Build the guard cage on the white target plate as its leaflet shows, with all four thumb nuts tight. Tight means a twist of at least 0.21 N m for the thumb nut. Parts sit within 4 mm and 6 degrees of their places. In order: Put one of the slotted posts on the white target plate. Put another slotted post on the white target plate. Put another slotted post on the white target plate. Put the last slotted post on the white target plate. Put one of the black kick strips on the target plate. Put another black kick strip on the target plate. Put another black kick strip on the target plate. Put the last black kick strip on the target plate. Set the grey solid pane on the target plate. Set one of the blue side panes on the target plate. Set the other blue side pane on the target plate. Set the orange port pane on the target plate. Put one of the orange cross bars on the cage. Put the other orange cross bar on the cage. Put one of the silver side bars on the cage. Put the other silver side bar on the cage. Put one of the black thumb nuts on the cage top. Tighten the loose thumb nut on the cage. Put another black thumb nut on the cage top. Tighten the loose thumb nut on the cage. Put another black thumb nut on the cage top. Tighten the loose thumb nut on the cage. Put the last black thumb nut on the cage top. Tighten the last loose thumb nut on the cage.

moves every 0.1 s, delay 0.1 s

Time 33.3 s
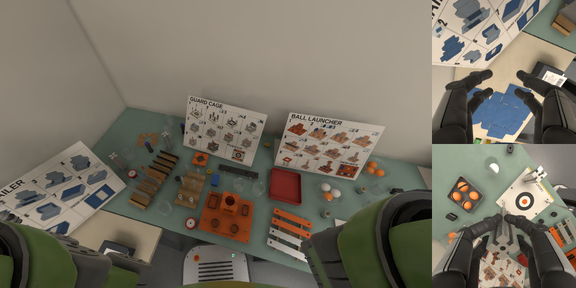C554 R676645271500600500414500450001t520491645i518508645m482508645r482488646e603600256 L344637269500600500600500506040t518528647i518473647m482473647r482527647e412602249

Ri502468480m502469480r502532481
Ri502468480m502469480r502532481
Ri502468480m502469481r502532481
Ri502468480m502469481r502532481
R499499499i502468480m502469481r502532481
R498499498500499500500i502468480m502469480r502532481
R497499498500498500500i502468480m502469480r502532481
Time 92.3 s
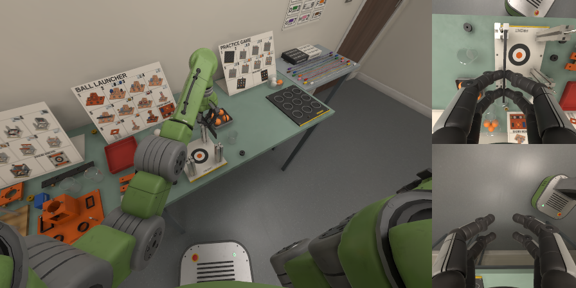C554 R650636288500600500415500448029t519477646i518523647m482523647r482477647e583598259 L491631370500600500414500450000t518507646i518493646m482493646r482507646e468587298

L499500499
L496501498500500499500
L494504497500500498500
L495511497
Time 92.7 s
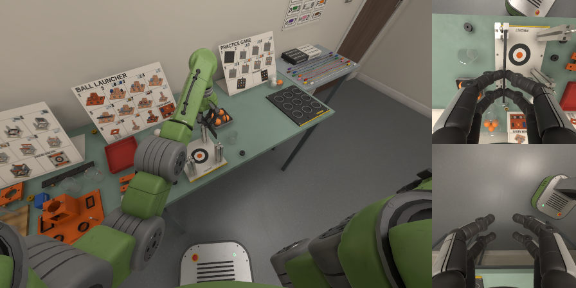C554 R650636288500600500415500448029t519477646i518523647m482523647r482477647e583598259 L490631370500600500414501449000t518507646i518493646m482493646r482507646e468587298

L497518498
L499518499
L499514499
L499507499
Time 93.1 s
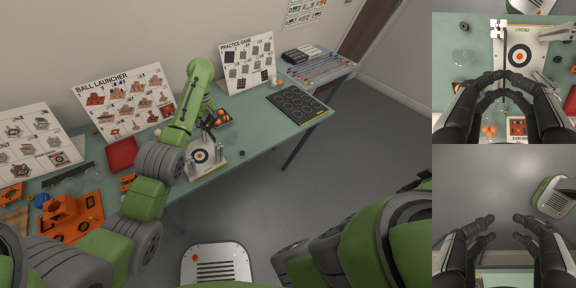C554 R650636288500600500415500448029t519477646i518523647m482523647r482477647e583598259 L490638370502600500414502449000t518507646i518493646m482493646r482507646e467592297

hold
hold
hold
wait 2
L498499498
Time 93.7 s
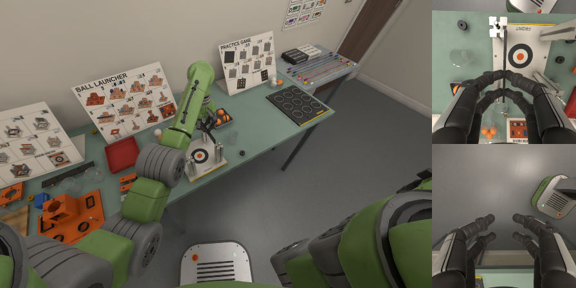C554 R650636288500600500415500448029t519477646i518523647m482523647r482477647e583598259 L489640370502600500414502449000t518507646i518493646m482493646r482507646e467593297

hold
hold
hold
L500499500
L502500501500501500500
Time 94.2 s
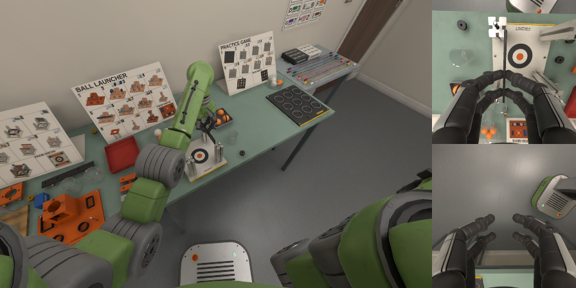C554 R650636288500600500415500448029t519477646i518523647m482523647r482477647e583598259 L489640369502600500414502449000t518507646i518493646m482493646r482507646e467593296

L504500501
L504500501
L504500501
L504500501
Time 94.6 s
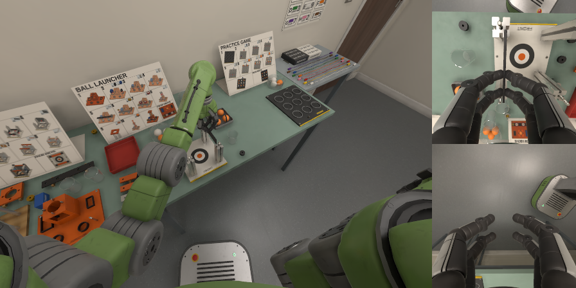C554 R650636288500600500415500448029t519477646i518523647m482523647r482477647e583598259 L491640370502600500413501450000t518507646i518493646m482493646r482507646e468593297

L502501501
L500503500
L499504499
L499504499
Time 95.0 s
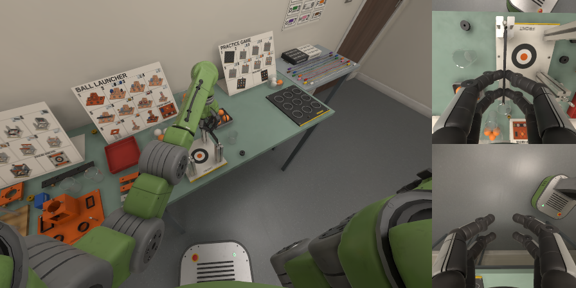C554 R650636288500600500415500448029t519477646i518523647m482523647r482477647e583598259 L492641371501600500413501450000t518507646i518493646m482493646r482507646e469593298

L499504499
L499504498
L499503498
hold
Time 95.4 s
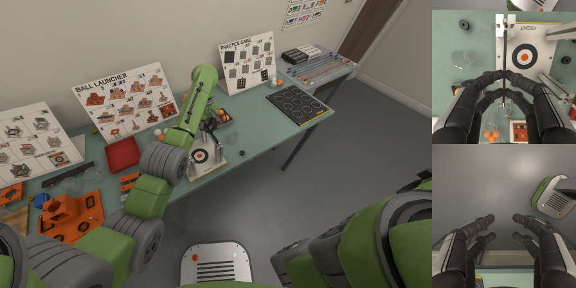C554 R650636288500600500415500448029t519477646i518523647m482523647r482477647e583598259 L492643371501600500413501450000t518507646i518493646m482493646r482507646e468594298

hold
L499500499
L499504499
L499510499
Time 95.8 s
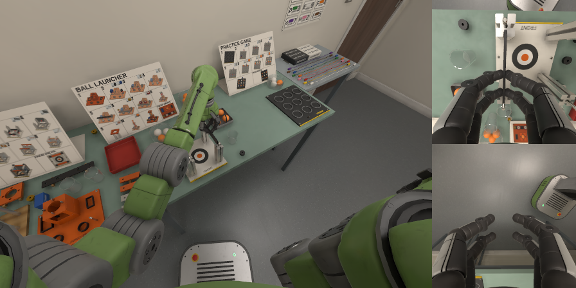C554 R650636288500600500415500448029t519477646i518523647m482523647r482477647e583598259 L492644371501600500413501450000t518507646i518493646m482493646r482507646e468594298

L499519498
L499528498
L499538499
L499543499
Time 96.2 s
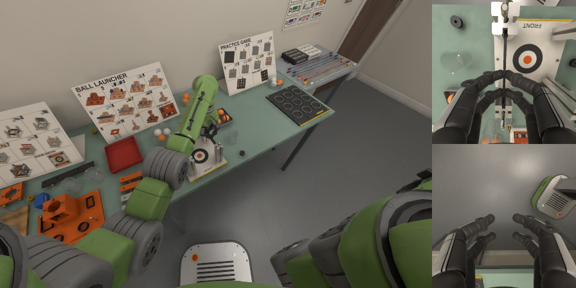C554 R650636288500600500415500448029t519477646i518523647m482523647r482477647e583598259 L492654371501600500413501450000t518507646i518493646m482493646r482507646e468599298

L499541499
L499533499
L499522498
L499513498t500476485i500533477
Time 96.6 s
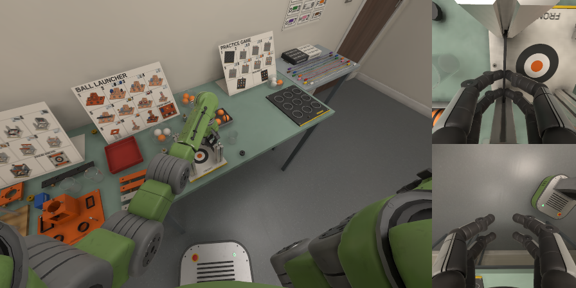C554 R650636288500600500415500448029t519477646i518523647m482523647r482477647e583598259 L492670371501600500413501450000t518507646i518493646m482493646r482507646e468606297

L499506499
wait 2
L499499499t500482490i500526484m500525486r500475487
Lt500494497i500510495m500509496r500491496
Lt500501500i500499500m500499500r500501500
Lt500501500m500499500
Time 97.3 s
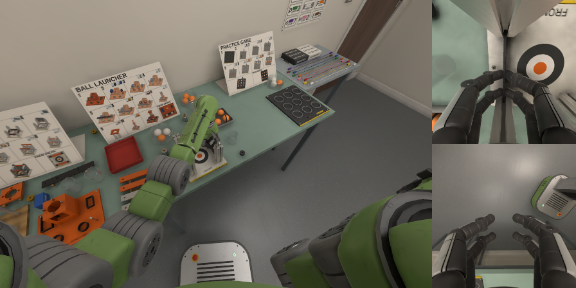C554 R650636288500600500415500448029t519477646i518523647m482523647r482477647e583598259 L492673371501600500413501450000t518508646i518493646m482493647r482508646e468608297

Lt500501500i500499500m500499500r500501500
L499498499t500502500i500499500m500498500r500502500
L499493499500500501500t500505500i500494500m500494500r500505500
L500485499499500501500t500508500i500492500m500492500r500507500
L500471499t500505500i500494500m500494500
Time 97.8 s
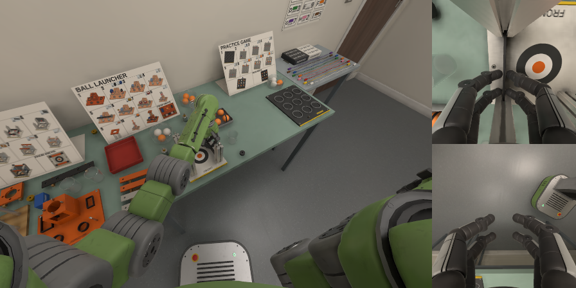C554 R650636288500600500415500448029t519477646i518523647m482523647r482477647e583598259 L492672371501600500413501450006t518511647i518490647m482489647r482511647e468607297

L499459499e501484501
L499450498e501481503
L499447498
L499449499
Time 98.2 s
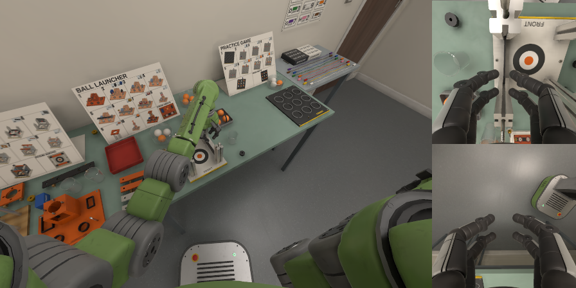C554 R650636288500600500415500448029t519477646i518523647m482523647r482477647e583598259 L492657371501600500413501450017t518516647i518484647m482483647r482516647e468602297

L499454500
L500466500
L499479499
L499491498
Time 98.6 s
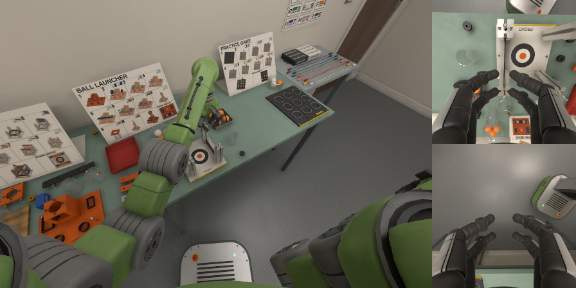C554 R650637288500600500415500448029t519477646i518523647m482523647r482477647e583599259 L492638371501600500413500450017t518516647i518484647m482483647r482517647e469591299

L499496499
hold
hold
B500503500
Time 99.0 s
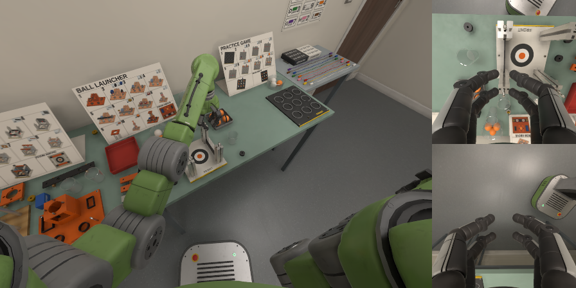C554 R650637288500600500415500448029t519477646i518523647m482523647r482477647e583599259 L492636371500600499413500450017t518516647i518484647m482483647r482517647e469589299

B501511500
B502523500
B503535500
B504545500
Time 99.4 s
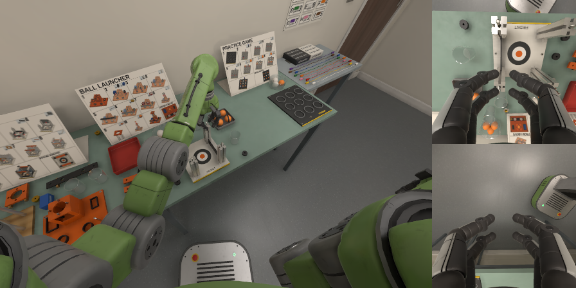C554 R648638288499600500415499448029t519477646i518523647m482523647r482477647e581599259 L491636371500600499413500450017t518516647i518484647m482483647r482517647e468589299

B505553500
B505559500
B505563499
B506564499
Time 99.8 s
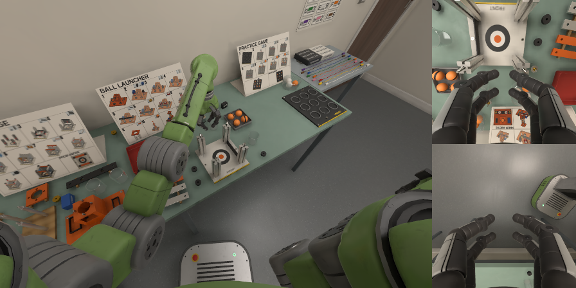C554 R650636288500600500415500448029t519477646i518523647m482523647r482477647e586599258 L492636371501600499413500450017t518516647i518484647m482483647r482517647e472589299

B506563500
B505560500
B504554500
B504546500
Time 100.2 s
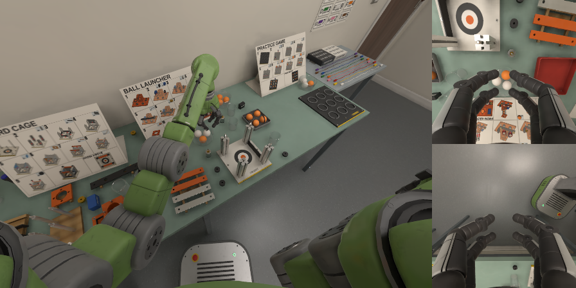C554 R650636288500600500415500448029t519477646i518523647m482523647r482477647e587599259 L493636371501600499413500450017t518516647i518484647m482483647r482517647e473589299

B503537500
B502526500
B501513500
hold
